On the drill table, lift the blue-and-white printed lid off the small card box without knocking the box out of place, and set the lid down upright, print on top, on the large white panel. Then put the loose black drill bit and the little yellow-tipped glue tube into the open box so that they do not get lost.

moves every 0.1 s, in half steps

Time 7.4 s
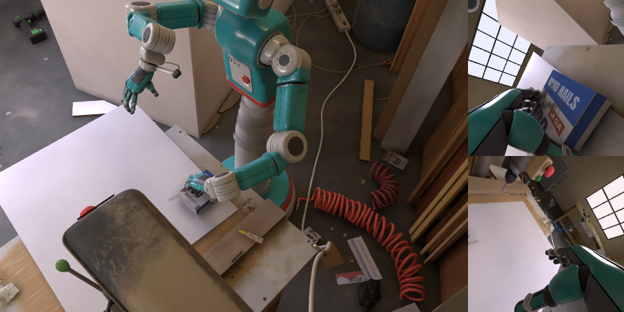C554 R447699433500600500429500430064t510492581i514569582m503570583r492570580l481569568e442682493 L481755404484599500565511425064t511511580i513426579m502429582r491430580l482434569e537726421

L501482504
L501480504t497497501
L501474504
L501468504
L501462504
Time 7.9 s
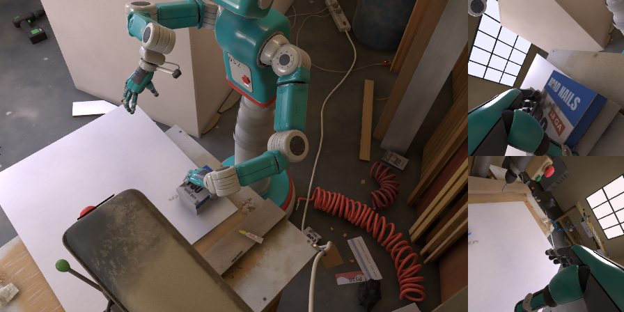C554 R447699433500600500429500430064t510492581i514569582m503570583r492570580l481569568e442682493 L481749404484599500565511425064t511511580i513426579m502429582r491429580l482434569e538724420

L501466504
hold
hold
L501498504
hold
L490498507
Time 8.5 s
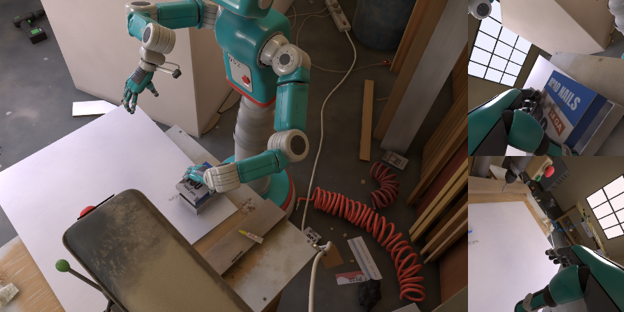C554 R447699433500600500429500430064t510492581i514569582m503570583r492570580l481569568e442682493 L481746404484599500565511425064t510511580i513426579m502429582r491429580l482433569e538723419

L467498516
L443498527t498497500m501507501r501505501
L425498535
L414500540
L412506540
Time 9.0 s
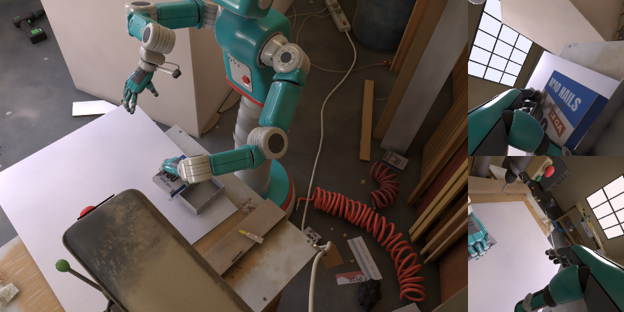C554 R447699433500600500429500430064t510492581i514569582m503570583r492570580l481569568e442682493 L462746411484599501565511425064t510511579i514427580m503430582r492430580l482433569e524722421

L423520537
L449540525
L475550516
L492544509
L502534506
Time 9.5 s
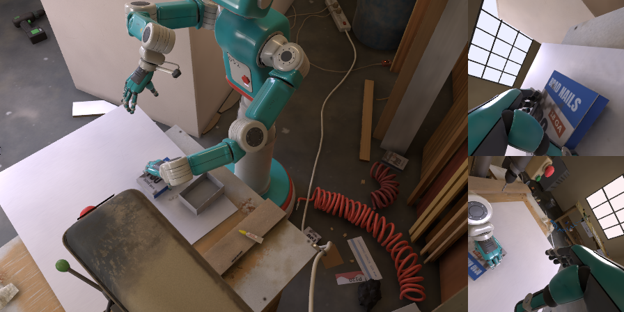C554 R447699433500600500429500430064t510492581i514569582m503570583r492570580l481569568e442682493 L452757415484599500566511425064t510511579i514427580m503430582r492430580l482433569e512721427

L503524503
L503516503
L505506503498500501500
hold
hold
hold
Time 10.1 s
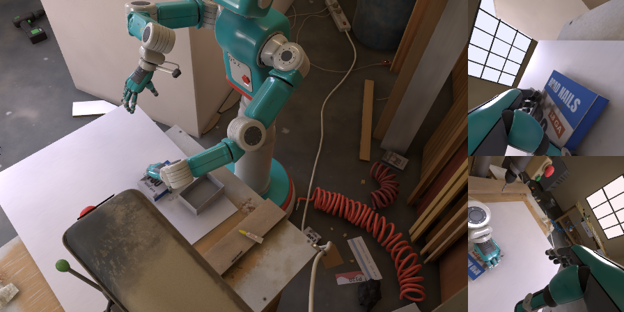C554 R447699433500600500429500430064t510492581i514569582m503570583r492570580l481569568e442682493 L452760415484599499565510425064t510512579i514427580m503430582r492431580l482433569e511721428

hold
L506500505t499497501i500501500m500504500
Lt500499500m500501500r500501500
Lt500501500i500499500m500499500r500499500
Lt500503499i500497498m500497499r500497499l500498499
Lt503505498i500495497m500495498r500495498l500497498
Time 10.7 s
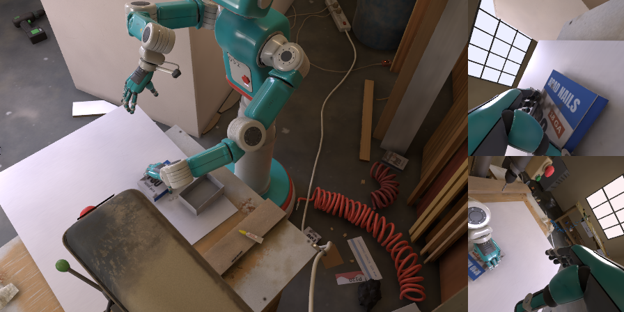C554 R447699433500600500429500430064t510492581i514569582m503570583r492570580l481569568e442682493 L452760415484599499565510425064t509515578i514425578m503428582r492428580l482432568e511721428

Lt501509493i500489493m500486491r500486490l499488490
Lt501509491i500492495m500489492r500488492
Lt498507493i500496497r500492494
Lt499502498
hold
L503496503l500497497
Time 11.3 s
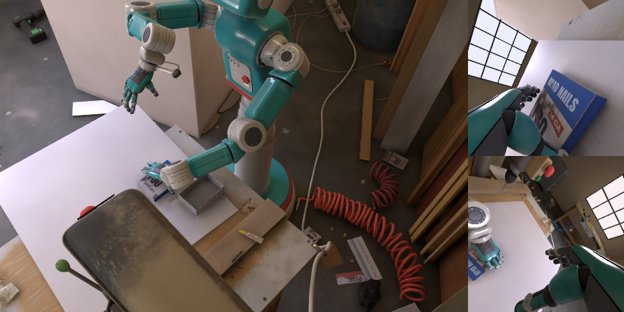C554 R447699433500600500429500430064t510492581i514569582m503570583r492570580l481569568e442682493 L452760415484599500565511425064t509523571i514417573m503416573r492416571l481422560e511722428

L503480503
L505460503m500500501
L512450497l500499499
L519450488
L522460483
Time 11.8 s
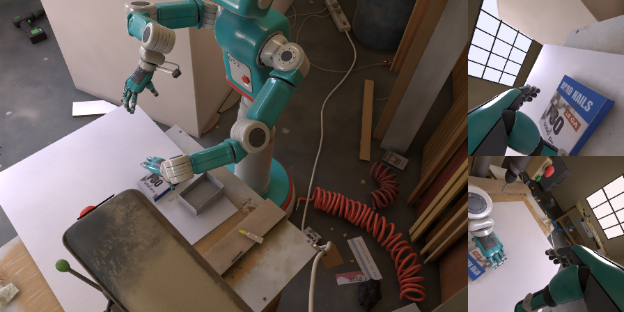C554 R447699433500600500429500430064t510492581i514569582m503570583r492570580l481569568e442682493 L453751413484599500565511425064t510522572i514417573m503416574r492416571l481420558e514720425

L522474483
L516486489
hold
hold
hold
hold
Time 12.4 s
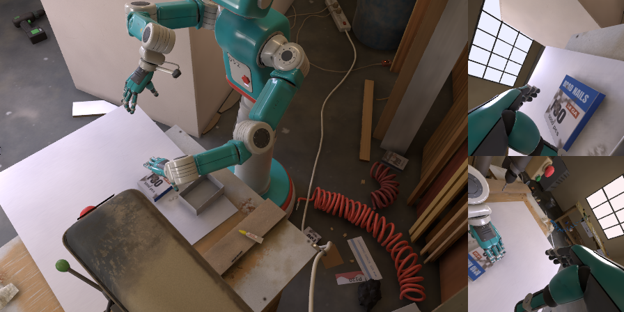C554 R447699433500600500429500430064t510492581i514569582m503570583r492570580l481569568e442682493 L456748410484599500565511425064t510522572i514417573m503416574r492416571l480420558e515719423

hold
L506498505
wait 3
Lt500500501m500501500
Lt500497503i499503502m500510503r500505503
Lt501493505i497508505m500535500r500526506l501511508
Lt501489506i497511506m501550484r501551492l503536511
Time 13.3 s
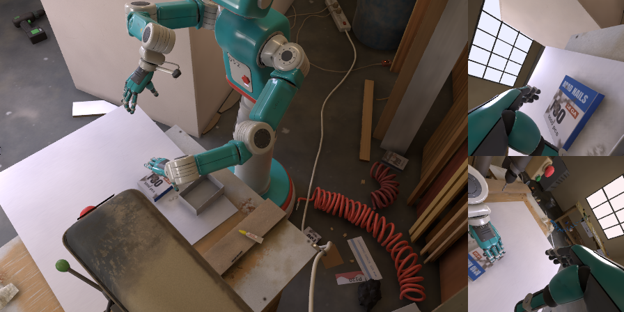C554 R447699433500600500429500430064t510492581i514569582m503570583r492570580l481569568e442682493 L456748410484599500565511425064t510519575i513420575m502429577r492424575l481422560e516719423

Lt501489505i498510505m501542474r501550476l505552493
Lr500531470l504542475
Lt500496501i499503501m501506489r500510479
Lm501501495r500502490l501503484
Lm500501497r500500496l500500495
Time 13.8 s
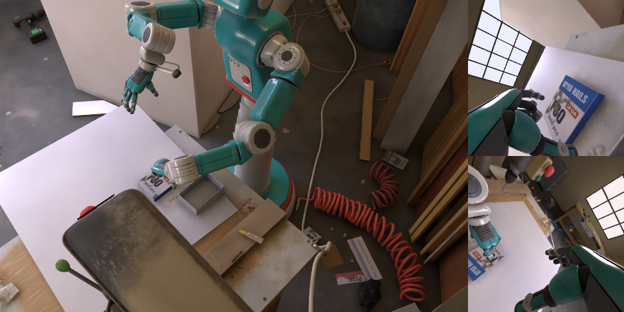C554 R447699433500600500429500430064t510492581i514569582m503570583r492570580l481569568e442682493 L456748410484599500565511425047t511508580i510430580m504471551r493474546l486474542e516719423

L511496495502492499500t500496497i500505497r501500498l501500497
L527494478502476499500t499495496r501500499
L543492460503460497500i500504496
L552490451503452497500t500496496i500504496
L553490447505448496500t500497499i500502500e555502482
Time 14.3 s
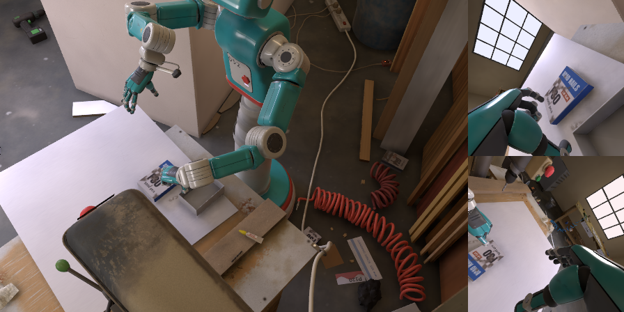C554 R447699433500600500429500430064t510492581i514569582m503570583r492570580l481569568e442682493 L464746402485599498582511444038t510502576i510437576m504471549r494474544l486474539e525722421

L555494444505446496500t500494500i500506500m500500499r500500499l500500499
L555496444505446494500t500499499i500501500m501500500l499500500
L555496444503446495500t500496500i500504499m500500499l500500499
L555498444503446497500t500494500i500506499m500500498r500500498l500500498
L555500444505446496500t500501500i500498500m500500501r500500501l501500500
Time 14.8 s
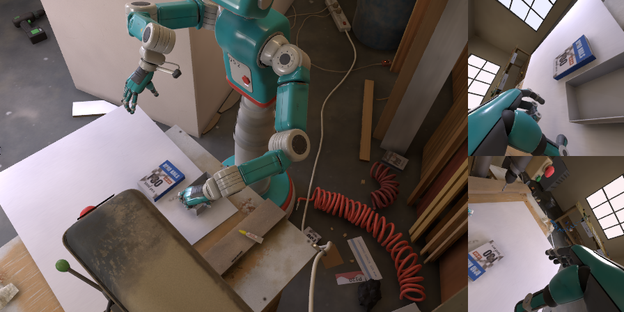C554 R447699433500600500429500430064t510492581i514569582m503570583r492570580l481569568e442682493 L479746387491599496599509491030t510496575i510442575m504471548r494474543l486474538e539721418

L555502444505446494500t500499500i500501500m501500500r500499500
L553504445503446495500t500504499i500497499m500500501r500500501
L553506447503446497500t500503498i500498498l500500501
L553508447503446497500
L553510445505446494500
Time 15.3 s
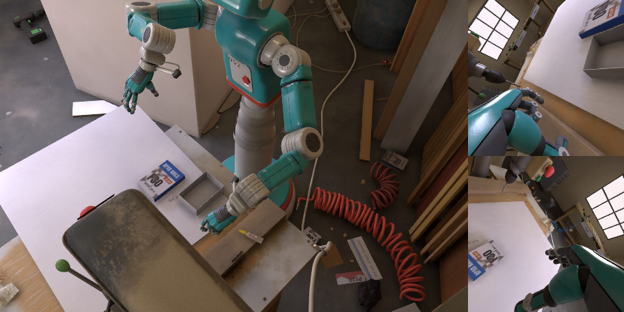C554 R447699433500600500429500430064t510492581i514569582m503570583r492570580l481569568e442682493 L493747371496600497591505541033t510499574i510440574m504471549r494474543l486475539e546720418

L551510447505448494500i500499500
L547510453503452497500
L541508461503460497500
L528504473501472498500
L514502490499486498500
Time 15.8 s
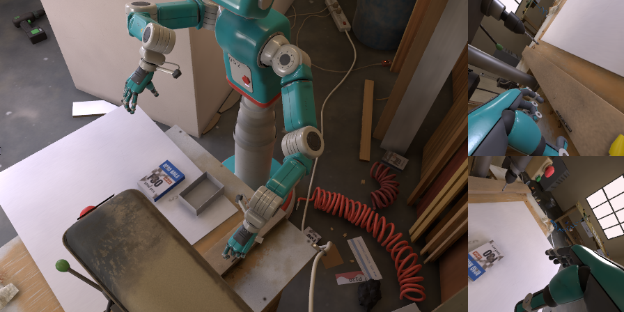C554 R447699433500600500429500430064t510492581i514569582m503570583r492570580l481569568e442682493 L505750359499600500569500573034t510499573i510439574m504471549r494474543l486475539e546718417

hold
hold
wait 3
L497496505
hold
hold
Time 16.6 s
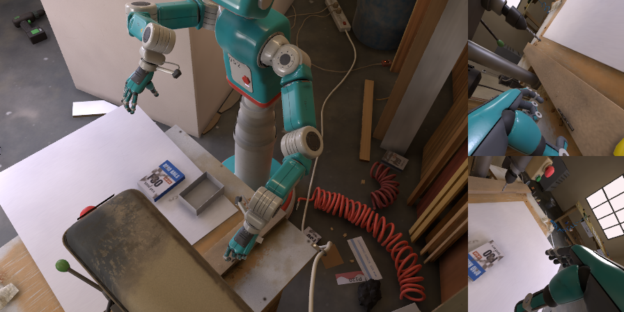C554 R447699433500600500429500430064t510492581i514569582m503570583r492570580l481569568e442682493 L505750358500600500567500574034t510499573i510439574m504471549r494474543l486475539e545718416

hold
L501516502
L500532500500498500500
L501534502
L501526504
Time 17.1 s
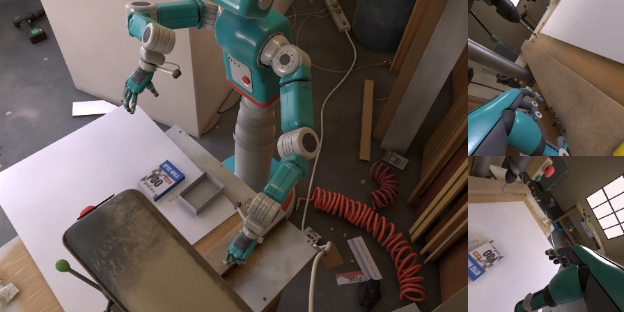C554 R447699433500600500429500430064t510492581i514569582m503570583r492570580l481569568e442682493 L505757358500600500567500574034t510499573i510439574m504471549r494474543l486475539e543719417

L501520504500498500500
L501516504
L502508506
L502506506
L501506504
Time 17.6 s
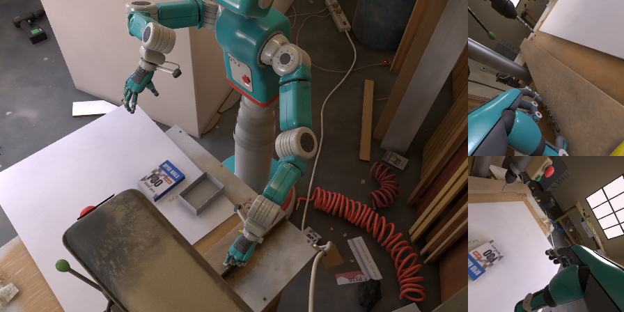C554 R447699433500600500429500430064t510492581i514569582m503570583r492570580l481569568e442682493 L505759358500600500566500575034t510499572i510439573m504471549r494474543l486475539e542720417

hold
hold
Lt500495500i500506500
hold
hold
Lt501496500i501505500
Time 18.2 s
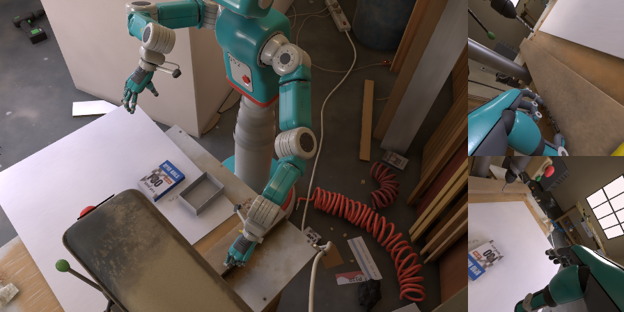C554 R447699433500600500429500430064t510492581i514569582m503570583r492570580l481569568e442682493 L505759358500600500566500575029t509496572i510443573m504471549r494474543l486475539e542720417

Lt501494500i501505500
Lt501494500i501505500
Li500505500
Lt501495500i500503500
Lt501497500
Lt501494500i501505499m500500498r500500499l500500499
Lr500500498l500500498
Lt501494499i501506499m500500498
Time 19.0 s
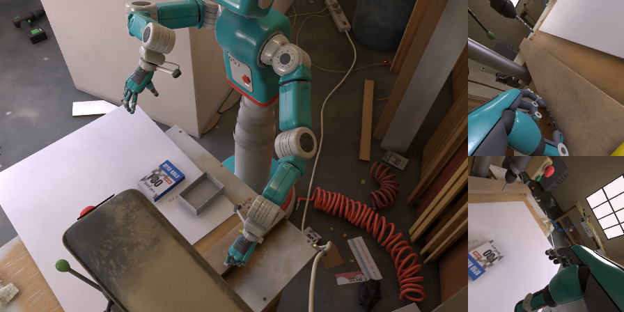C554 R447699433500600500429500430064t510492581i514569582m503570583r492570580l481569568e442682493 L505759358500600500566500575024t510493572i510448572m504471547r494474542l486474539e542720417

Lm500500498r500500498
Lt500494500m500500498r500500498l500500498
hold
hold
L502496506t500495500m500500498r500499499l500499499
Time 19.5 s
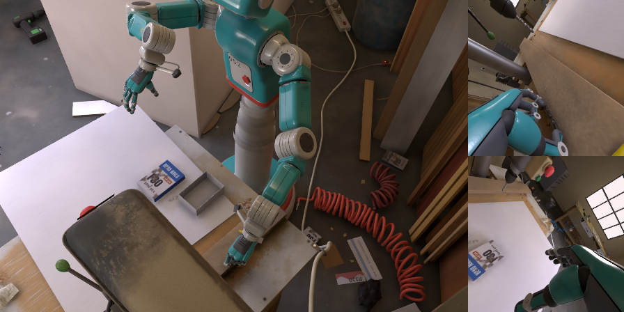C554 R447699433500600500429500430064t510492581i514569582m503570583r492570580l481569568e442682493 L504759358500600500566500575023t510492572i510448572m504471545r494474540l486474536e542720417

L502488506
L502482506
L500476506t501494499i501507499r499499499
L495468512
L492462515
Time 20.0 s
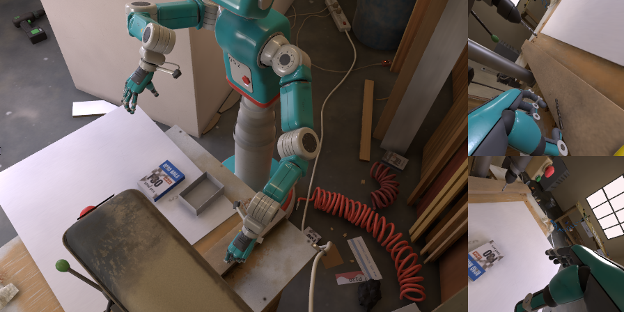C554 R447699433500600500429500430064t510492581i514569582m503570583r492570580l481569568e442682493 L504754358500600501566500575017t510489572i511453572m504471543r493472539l486473535e544719417

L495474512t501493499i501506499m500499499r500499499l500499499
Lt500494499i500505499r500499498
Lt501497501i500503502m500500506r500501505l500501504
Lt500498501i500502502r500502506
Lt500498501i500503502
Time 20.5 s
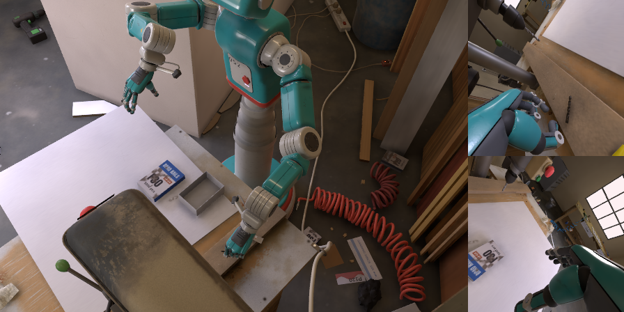C554 R447699433500600500429500430064t510492581i514569582m503570583r492570580l481569568e442682493 L503751359500600501566500575007t511482572i512459573m504471547r493473542l486474538e545719417

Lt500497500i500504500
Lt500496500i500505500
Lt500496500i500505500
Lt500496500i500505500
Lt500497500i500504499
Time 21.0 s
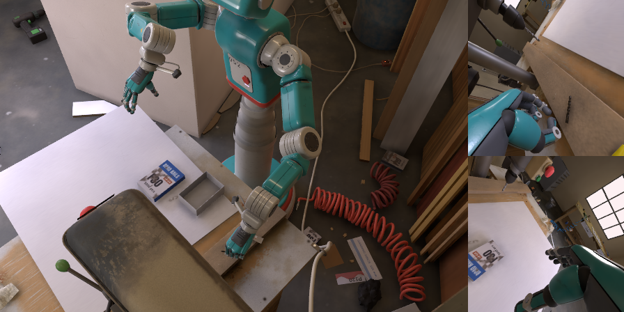C554 R447699433500600500429500430064t510492581i514569582m503570583r492570580l481569568e442682493 L503751359500600501566500575000t511477572i512465573m504471549r493474544l485474539e545719417

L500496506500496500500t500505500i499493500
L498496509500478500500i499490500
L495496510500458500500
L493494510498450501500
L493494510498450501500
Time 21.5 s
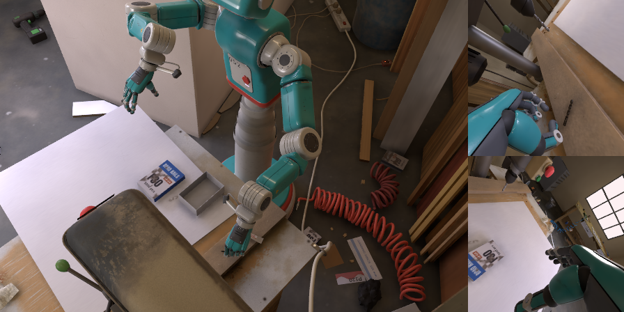C554 R447699433500600500429500430064t510492581i514569582m503570583r492570580l481569568e442682493 L502751360500600500545500589008t511482572i511457573m504471549r493474544l485474539e545720417

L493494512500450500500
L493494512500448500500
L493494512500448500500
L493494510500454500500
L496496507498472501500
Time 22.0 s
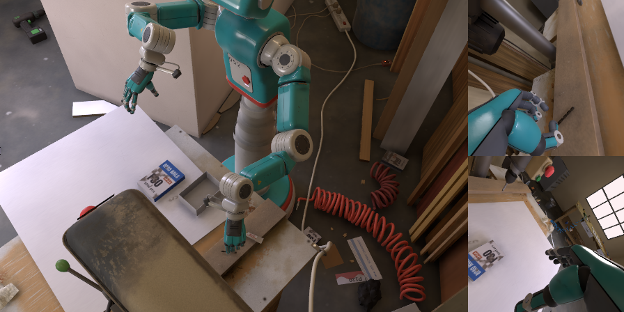C554 R447699433500600500429500430064t510492581i514569582m503570583r492570580l481569568e442682493 L500750362500600500501500600009t511482572i511456573m504471549r493474544l485474539e539722418

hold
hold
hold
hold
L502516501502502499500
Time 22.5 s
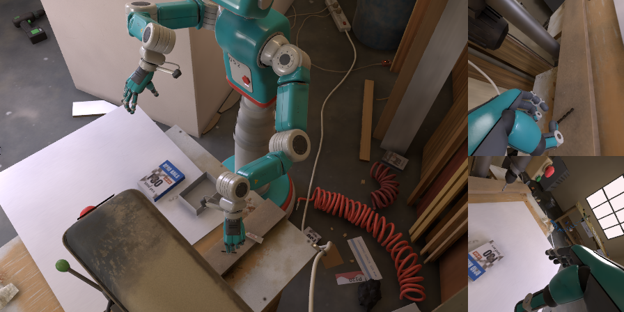C554 R447699433500600500429500430064t510492581i514569582m503570583r492570580l481569568e442682493 L500750362500600499497500600009t511482572i511456573m504471549r493474544l485474539e538722418

L503532497
L503534497
L502530501499502498500
L503524503
L501516504500500500500
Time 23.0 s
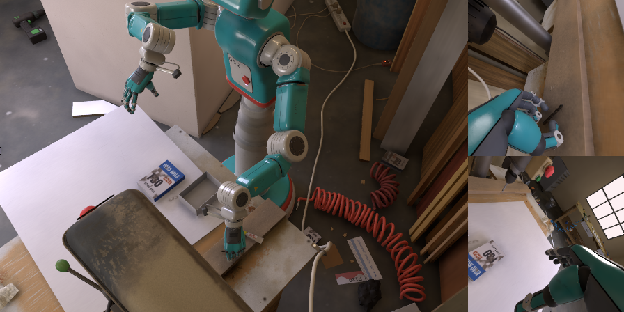C554 R447699433500600500429500430064t510492581i514569582m503570583r492570580l481569568e442682493 L500759361501600500498500600009t511482572i511456573m504471549r493474544l485474539e537724419

L501508504
hold
hold
Lt500494500i500504501
hold
Li500504501
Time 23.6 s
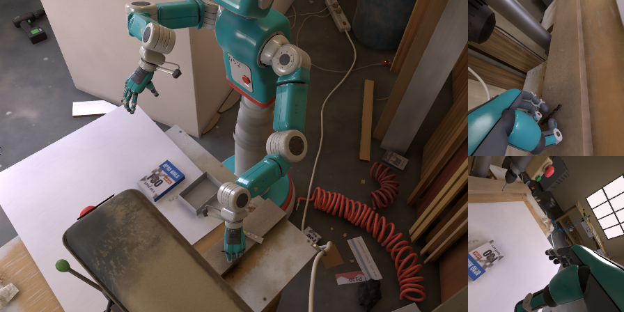C554 R447699433500600500429500430064t510492581i514569582m503570583r492570580l481569568e442682493 L500759361500600500498500600004t511478572i512459572m504471549r493474544l485474539e537724419

Li500504501
Li500504501
Lt500499500i500504501
Lt500498501i500504501
Lt500497500i500504500
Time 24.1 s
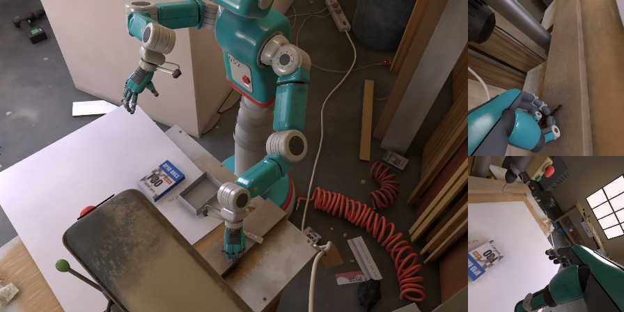C554 R447699433500600500429500430064t510492581i514569582m503570583r492570580l481569568e442682493 L500759361500600500498500600000t511476572i512465573m504471549r493474544l485474539e537724419

Lt501498499i501502499
Lt502492495i502507495m500500498r500500498l501500499
Lt503487491i503512491l501500498
Lt503486491m500500498
Li503513491m500500498r500500498
Lm500500498l500500498
Lm500500498r500500498
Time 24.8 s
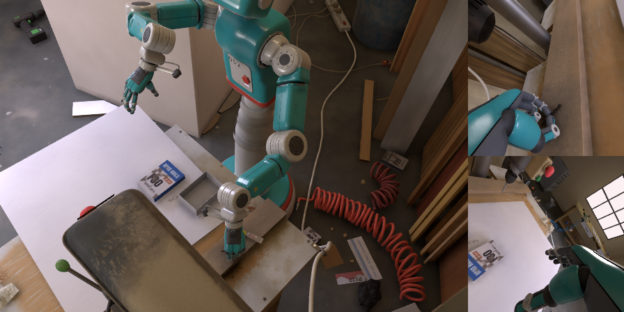C554 R447699433500600500429500430064t510492581i514569582m503570583r492570580l481569568e442682493 L500759361500600500498500600000t511475571i512465572m504471545r493474541l486474536e537724419

Lt502486491m500500498r500500498
hold
L501494504m500500498r500500498l500499499
L501486504
L501480504
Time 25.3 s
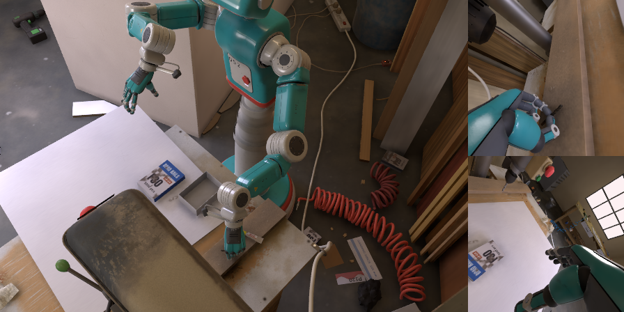C554 R447699432500600500429500430064t510492581i514569582m503570583r492570580l481569568e442682493 L500758361500600501498499600000t511475572i512465572m504471543r493474538l486473535e537724419

L502476506
L502470506m500499499r500499499l500499499
L501464504
L501474504
hold
